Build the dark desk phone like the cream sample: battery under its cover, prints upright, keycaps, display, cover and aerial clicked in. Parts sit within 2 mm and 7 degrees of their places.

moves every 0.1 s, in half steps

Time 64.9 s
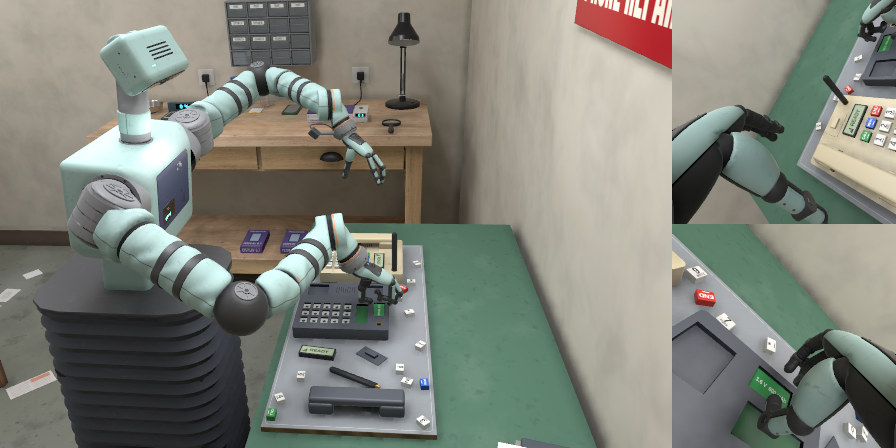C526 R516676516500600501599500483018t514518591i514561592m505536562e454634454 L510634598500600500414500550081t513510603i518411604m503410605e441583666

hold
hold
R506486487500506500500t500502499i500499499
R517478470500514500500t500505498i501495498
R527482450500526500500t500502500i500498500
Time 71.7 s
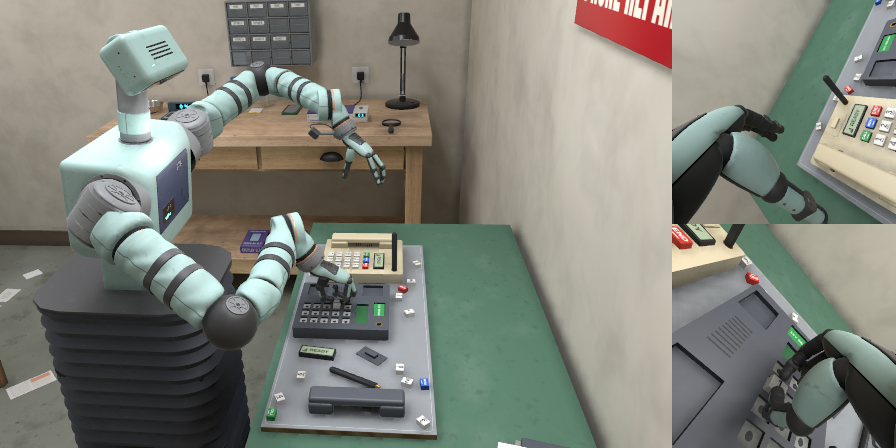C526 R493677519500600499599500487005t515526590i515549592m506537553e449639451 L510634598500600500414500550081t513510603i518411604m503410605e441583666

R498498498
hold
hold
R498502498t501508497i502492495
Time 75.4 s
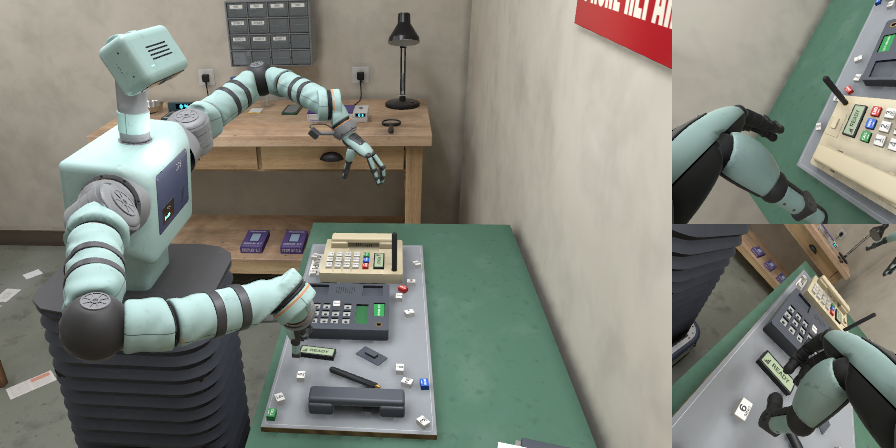C526 R475670471501600500510500599015t514520591i514559592m506537562e412613414 L510634598500600500414500550081t513510603i518411604m503410605e441583666

R474506438500436502500
R474510436498440502500
R475516442498450502500
R479524451498460502500
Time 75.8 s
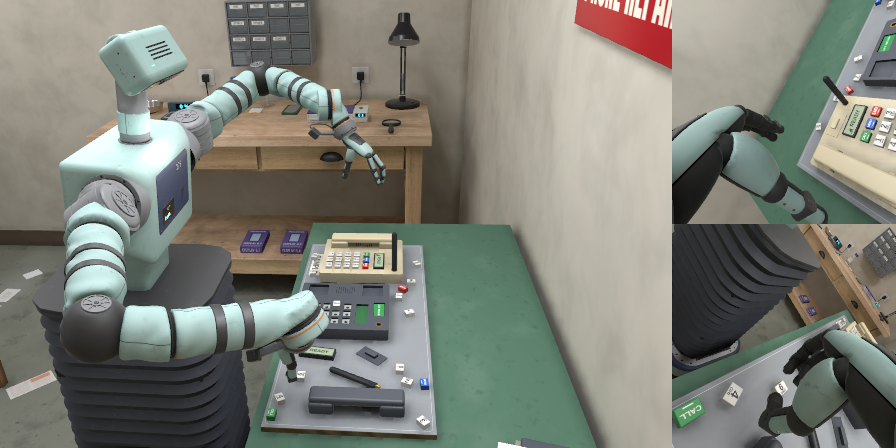C526 R471672459501600501473499596015t514520591i514559592m506537562e412614414 L510634598500600500414500550081t513510603i518411604m503410605e441583666

R484530466498472502500
R490532481498484500500
R495520493
R496504499498498500500
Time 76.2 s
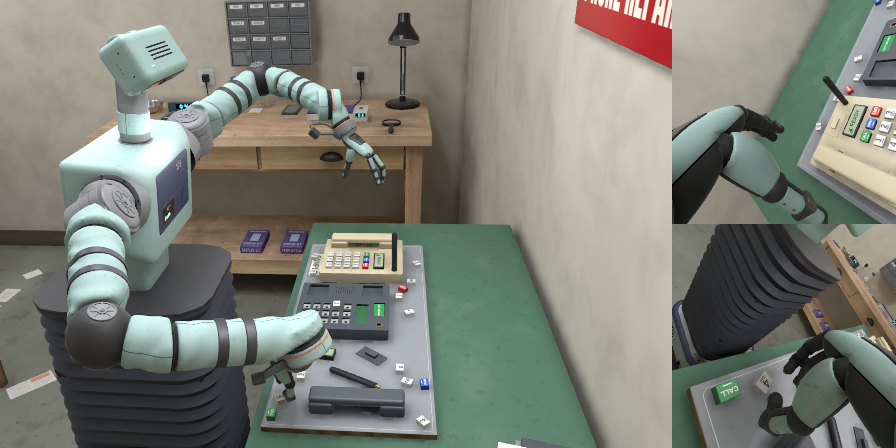C526 R469678454500600501460500592015t514520591i514559592m506537562e413617414 L510634598500600500414500550081t513510603i518411604m503410605e441583666

hold
hold
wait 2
R500498502
hold
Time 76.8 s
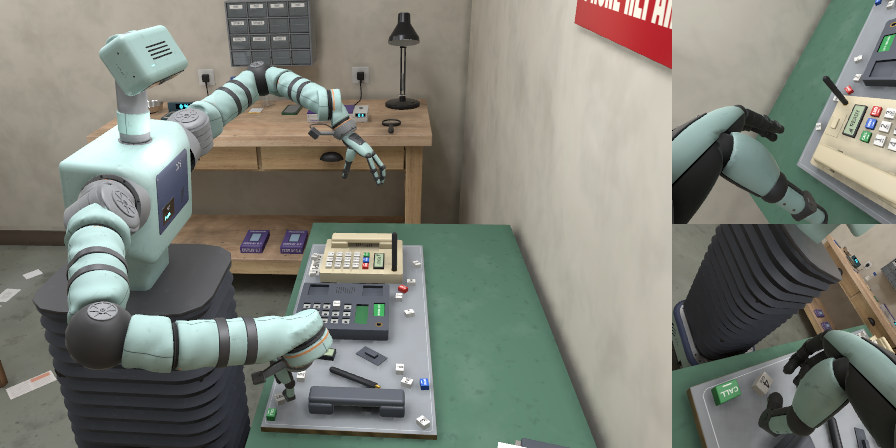C526 R469678454500600500460500592015t514520591i514559592m506537562e413617415 L510634598500600500414500550081t513510603i518411604m503410605e441583666

hold
hold
R492504501
R486510503500502500500
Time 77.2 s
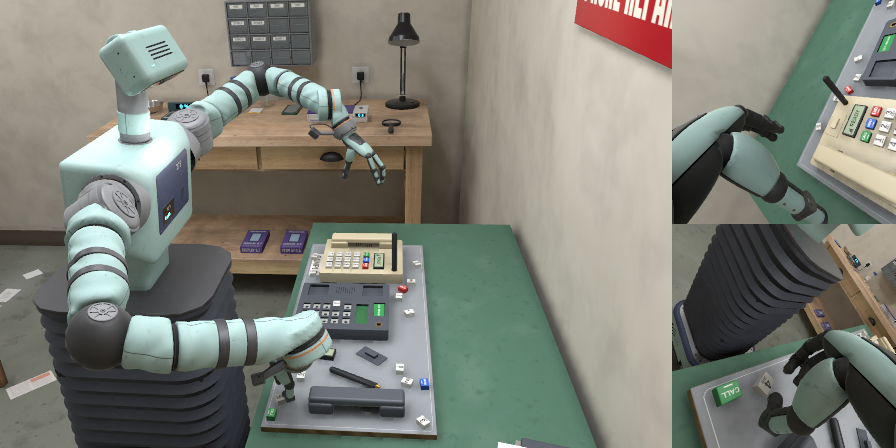C526 R468680454500600500460500592015t514520591i514559592m506537562e413618415 L510634598500600500414500550081t513510603i518411604m503410605e441583666

R486512501
R490512500500502500500
R494512501
R496510501
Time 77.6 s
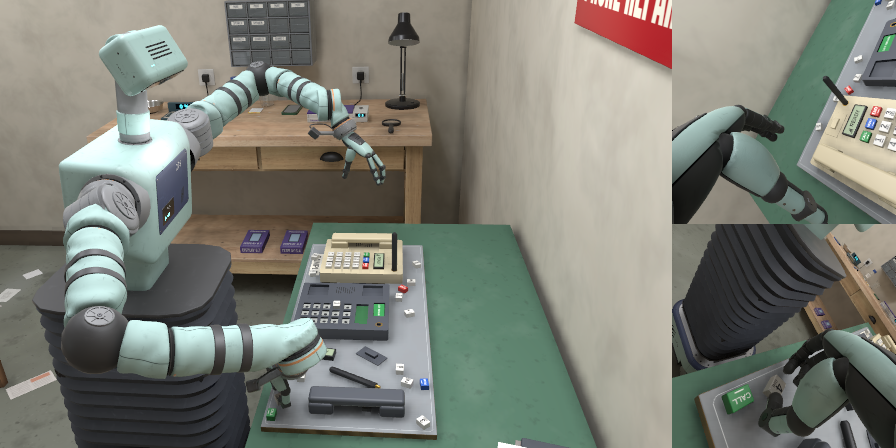C526 R467683454500600500461500592015t514520591i514559592m506537562e412619414 L509634598500600500414500550081t513510603i518411604m503410605e441583666

R498504500
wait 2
Rt500503500i500497500
Rt501505500i501495500
Ri501495500
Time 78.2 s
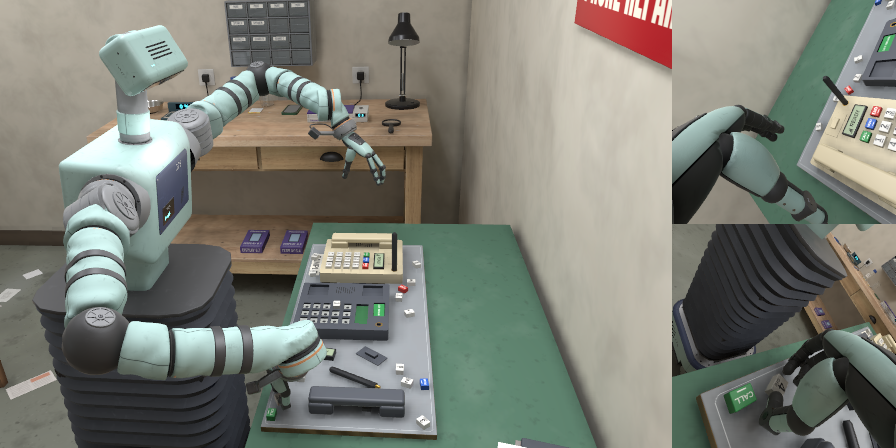C526 R467683454500600500461500592012t514522591i514556592m506537562e412619414 L509634598500600500414500550081t513510603i518411604m503410605e441583666

Ri501495500
Rt500502500i500495500
Rt500501500i500495500
Rt500499499i500498499
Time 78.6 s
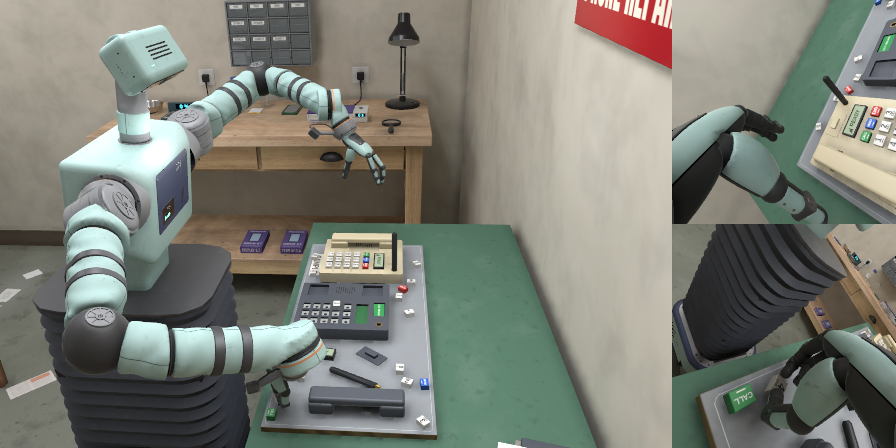C526 R467683454500600500461500592008t514524591i515552593m506537562e412619414 L509634598500600500414500550081t513510603i518411604m503410605e441583666

Rt500502498i501496497m500500498
Rt500505497i501495496m500500497
R498496500
R498492500t500507497i501493497m500500497
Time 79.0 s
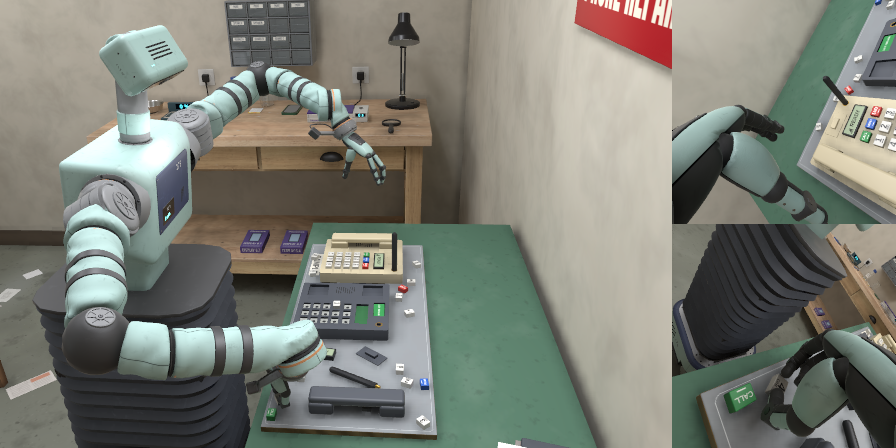C526 R467683454500600500461500592008t514524590i515552591m506537560e412619414 L510634598500600500414500550081t513510603i518411604m503410605e441583665

R498484502m500500497
R496480503
R496486501t501506497m500500497
hold
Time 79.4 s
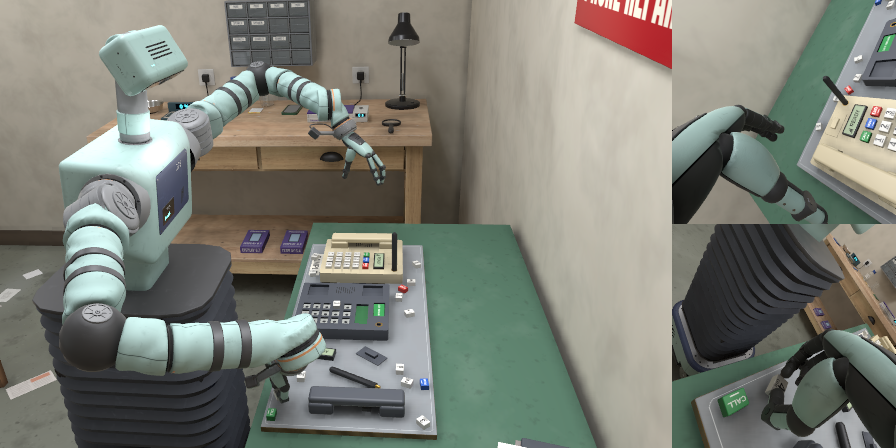C526 R466680454500600500461500592008t514524591i515552592m506537556e411618414 L509634598500600500414500550081t513510603i518411604m503410605e441583666

R500496500
Rm500500498
R498494502
R499476508500502500500
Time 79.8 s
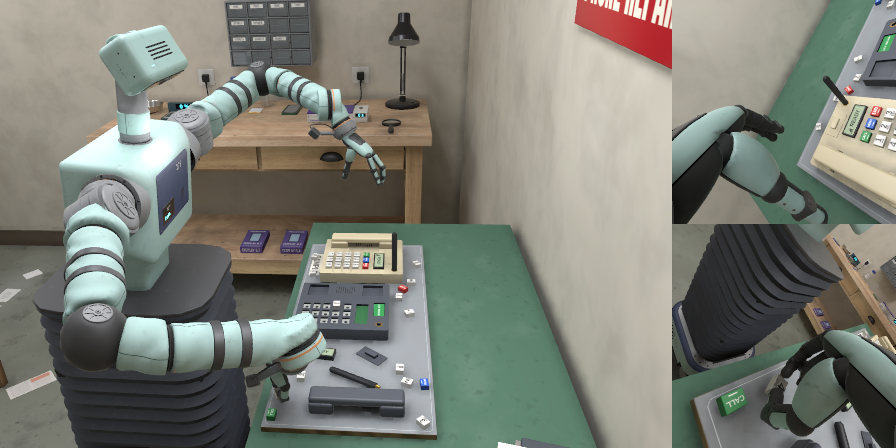C526 R467680455500600500461500592008t515524591i515552592m506537554e412618414 L510634598500600500414500550081t513510603i518411604m503410605e441583665

R504458522500504500500m500501498
R511454551500510500500
R520460576500516500500
R527472593500520500500
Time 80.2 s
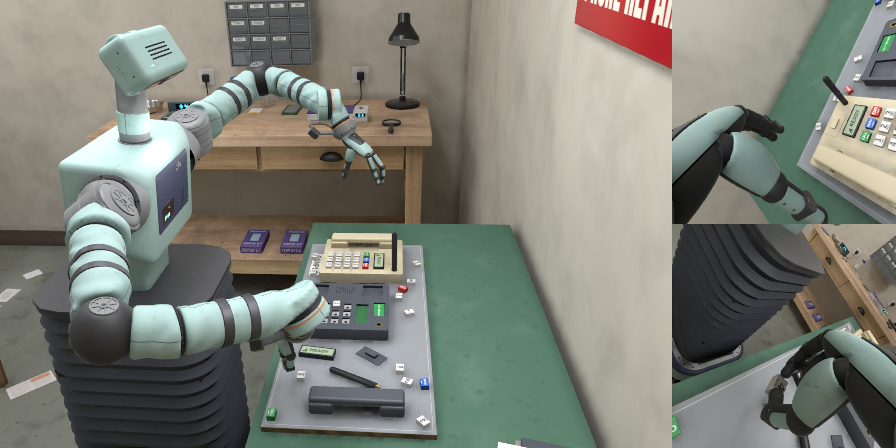C526 R470671467500600500470500595009t515524591i515552592m506538552e415615415 L509634598500600500414500550081t513510603i518411604m503410605e441583665

R529482602500524500500
R530490604502526500500
R528496605502528500500
R528496605502528498500
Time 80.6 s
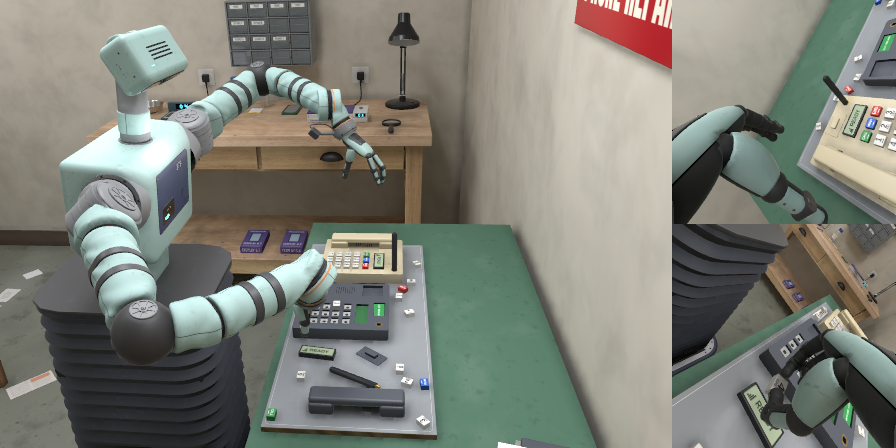C526 R478670490499600499490501599009t515524591i515552592m506538552e426621420 L510634598500600500414500550081t513510603i518411604m503410605e441583665

R528498605502526498500
R528500605502524498500
R529500600502522500500
R525504589502518500500
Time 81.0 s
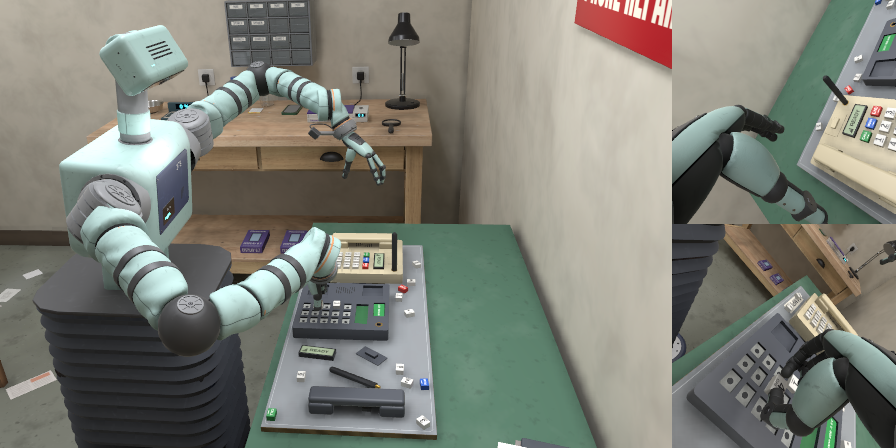C526 R484670512499600500507500600009t515524591i515552592m506538552e439625431 L510634598500600500414500550081t513510603i518411604m503410605e441583665

R519508572502514498500
R510516543500508498500
R503522518
R499516504
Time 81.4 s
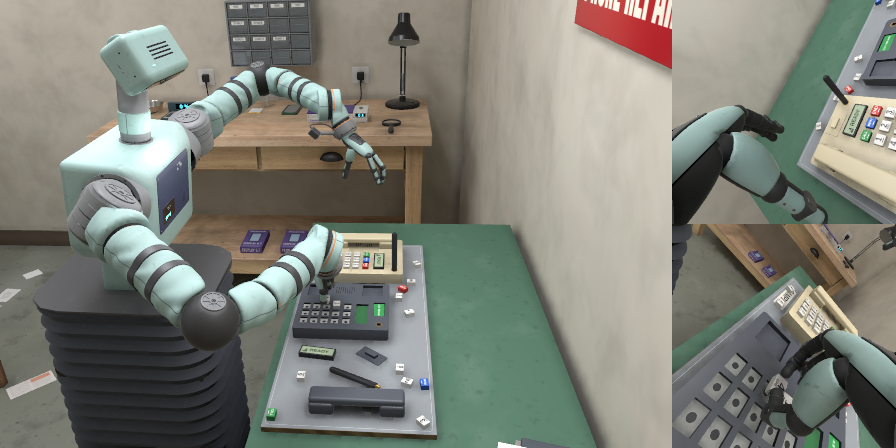C526 R487674521499600499512501599009t515524591i515552592m506538552e445629438 L510634598500600500414500550081t513510603i518411604m503410605e441583666

R498504500
hold
hold
R500502498
R499506496500496502500
